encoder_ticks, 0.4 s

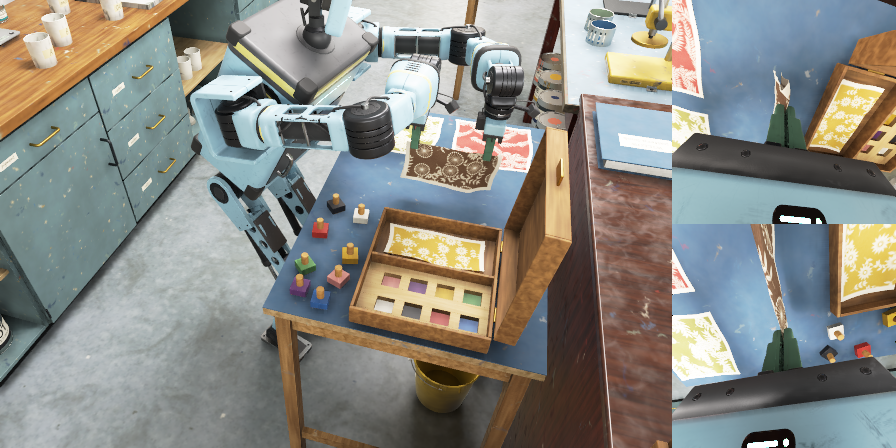R joints 131 2 -91 101 -77 87 -97, 374 74 186, 0 0 -100, 26 -97 0, 2. L joints 120 25 -82 84 -88 99 -105, 558 119 187, -1 0 -100, 26 -97 0, 2. Torso joints 395. Base. Camera 813 -1070 996, -38 63 -67, 86 51 0
3537,2075,1018,3199,1172,3041,948,2,3419,2332,1113,3007,1047,3176,848,2,395,0,0,2048

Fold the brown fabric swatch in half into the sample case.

3537,2075,1018,3199,1172,3041,948,4,3419,2332,1113,3007,1047,3176,849,4,395,17,-63,2049
